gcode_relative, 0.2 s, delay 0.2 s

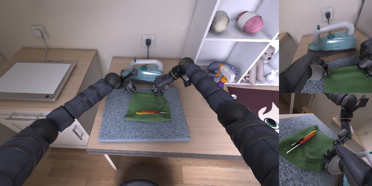R 616 -115 784, -1 4 -100, -8 100 4, 0, tips 16 48 120, 24 61 125, 5 56 123, -10 43 56, -22 42 51. L 643 32 790, -2 -45 -89, -99 -14 9, 0, tips 15 -42 125, 21 -51 126, 5 -49 126, -13 -47 122, -28 -49 109. Base. Head 0 50. Camera 127 0 1378, 64 0 -77, 0 -100 0

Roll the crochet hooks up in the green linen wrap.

T1 G91 G1 X0.1 Y-0.4 Z6.6 A-0.9 B0.5 C-1.6 S0.0
T1 M100 (thumb) -0.1 1.0 0.3
